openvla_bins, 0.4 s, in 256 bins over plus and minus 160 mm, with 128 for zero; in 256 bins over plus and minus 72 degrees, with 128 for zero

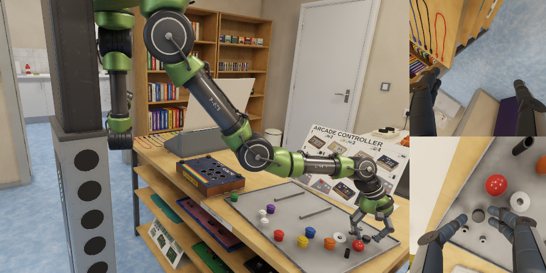R 529 321 843, -5 96 29, -94 -14 32, 36, tips 0 -27 145, 12 26 147, -12 26 147. L -500 -24 1462, -20 64 74, -51 58 -63, 126, tips 0 75 145, 12 -74 147, -12 -74 147. Base. Camera 1366, 4 -96 -29

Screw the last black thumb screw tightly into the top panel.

128 128 128 128 128 128 36 128 134 128 128 123 128 128 122 128 128 128 128 128 128 128 255 128 128 128 128 128 128 128 128 128 128 128 128
